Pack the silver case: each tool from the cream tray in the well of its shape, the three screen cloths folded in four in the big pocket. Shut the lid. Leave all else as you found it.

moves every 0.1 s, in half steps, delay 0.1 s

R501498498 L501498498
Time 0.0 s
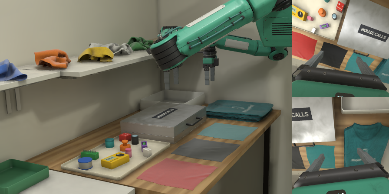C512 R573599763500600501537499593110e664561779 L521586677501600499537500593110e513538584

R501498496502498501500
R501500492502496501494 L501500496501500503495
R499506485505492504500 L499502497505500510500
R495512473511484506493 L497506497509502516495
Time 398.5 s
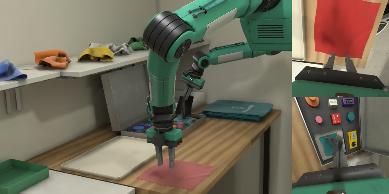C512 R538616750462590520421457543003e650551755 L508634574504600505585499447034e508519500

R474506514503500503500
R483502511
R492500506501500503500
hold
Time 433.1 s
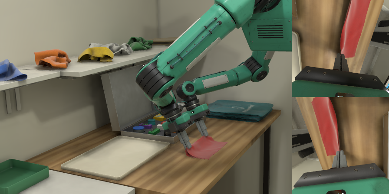C512 R553642676534589471424545548002e622577724 L533643638541590482576456452002e501557561

R491506507497500497500 L492506506
L497500501500500500500
L500498500
hold
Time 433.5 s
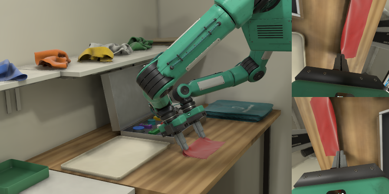C512 R551644677537588469425547547002e618577723 L531644639543588481575454453002e501558565

R501500498
hold
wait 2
L501500498
R501498498
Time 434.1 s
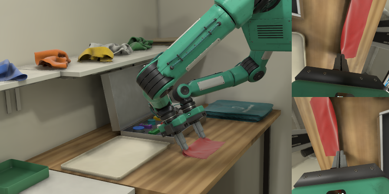C512 R551644677536588469425547547002e618577723 L531644639543588481575454453002e501558565

hold
hold
R503498499500500500518 L503498499500500500518
hold
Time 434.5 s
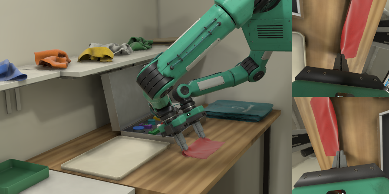C512 R551644677536588469425547547008e618577723 L531644639543588481575454453012e502558565

hold
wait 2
R500496500
R499494502 L500496500
R496484505 L497490501e494492506
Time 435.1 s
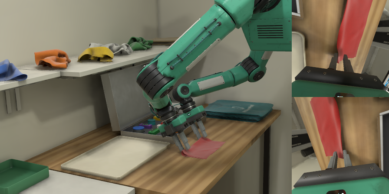C512 R551644677537588469425547547020e618577723 L531644639543588481575454453020e502558565

R491474507 L493482502e490488505
R488468511502502501500 L490476503
R488466509502504501500 L490472505
R491472501504510501500 L486470504502498501500
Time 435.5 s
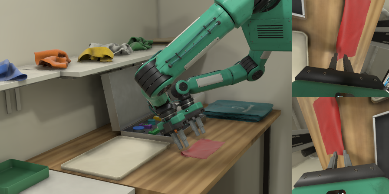C512 R549638679536588470426547548020e617576725 L529641640543588481575454453020e499555565

R494480492506518500500 L485470501504496501500
R500488481509526499500 L484474497507492505500
R502494475511532500538 L481476489511486506500
R501496473512534502500 L478478484516482508500
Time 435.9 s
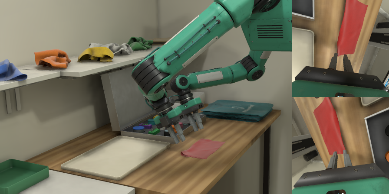C512 R548635677532590469432545558020e618577724 L525635640542590485577456454020e498553561

R500496475512534502500 L476480483518482510500
R500496475513534500500 L476482483518482510500
R503498473513534500500 L476482483519480511510
R503498473512534502500 L474480482519478511500
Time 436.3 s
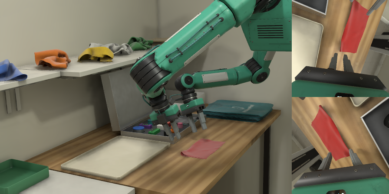C512 R548634672523593470449538578058e622579721 L520631637536593501586467460020e497549548

R502496475512534502500 L477480481518480510500
R500496475513534500500 L474480482518480510500
R502498475513534500500 L474482482519480511500
R502496475513534500500 L475480481519480511500
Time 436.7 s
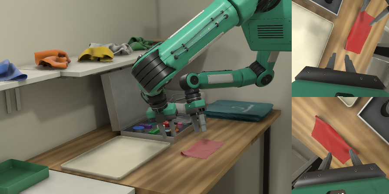C512 R548634666515595474471530591058e626582716 L515627633527594519593479471030e499546534

R504496476512532502500 L475478481519480511500
R502496477512532502500 L474478482519480511500
R504498478513534500500 L476480483518482510500
R502496477513534500500 L474480482518480510500
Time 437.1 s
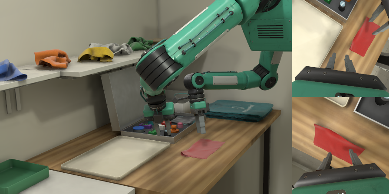C512 R548633661509598480495521598058e628585710 L508623629515592536598490483030e503542522

R504496478512534502500 L474478482519480511500
R505498479512534502500 L475476481519480511500
R505498479513534500500 L475478481519480511500
R505500485513534500500 L475478481519480511500
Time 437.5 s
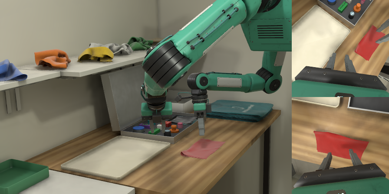C512 R548633656503599487520512597058e631588702 L502619625502587549600500497030e508538511

R506504489513534500500 L475478481518480510500
R506506496512532502500 L478480484516482510500
R505506498510528501500 L481484487514486507500
R504504499508520501500 L488488492509492505500
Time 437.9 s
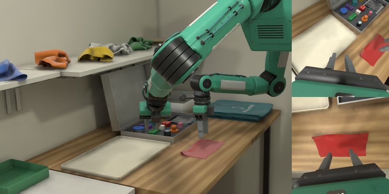C512 R549634653501600496544503590058e632590695 L497615621488580559599507512030e513535503

R504504501506510500500 L493492495505496504500
R504502501502504501500
L502498501500498500500
L504498499
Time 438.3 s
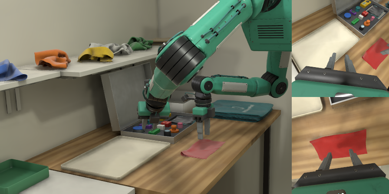C512 R549635653500600500553500585058e633591692 L494613619483576563598508516030e515534501

hold
hold
hold
L501498503
L503498503
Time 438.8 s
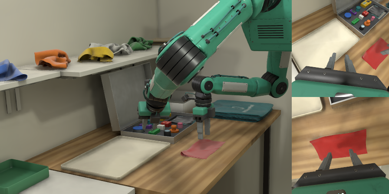C512 R549635653500600500553500585058e633591692 L495613619483576562598508517030e515535500

hold
R504498501
hold
hold
R502502501
